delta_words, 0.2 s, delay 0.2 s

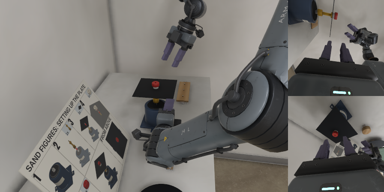R 84 362 869, -43 90 -8, 64 24 -73, 46. L 65 452 681, 22 -7 97, -1 -100 -7, 30. Base. Camera 640, -3 51 86, 100 5 0

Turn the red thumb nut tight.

done
